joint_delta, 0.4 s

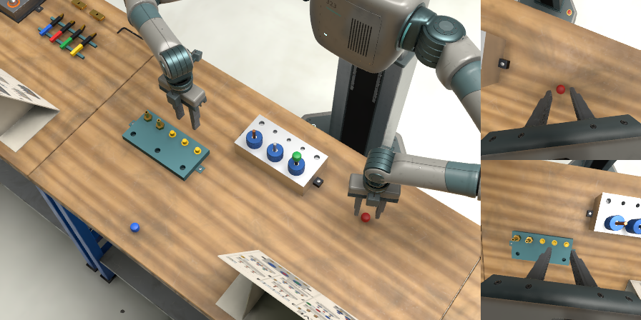R joints 85 47 -76 114 -89 101 -114, 552 -239 162, 0 0 -100, 0 100 0, 48. L joints 96 62 -110 133 -98 78 -81, 439 304 54, 0 0 -100, -47 88 0, 46. Torso joints 743. Base. Camera 1227 569 1701, -37 -34 -86, -62 78 -4

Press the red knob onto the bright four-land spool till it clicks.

L496499499499494499502500 B500500500
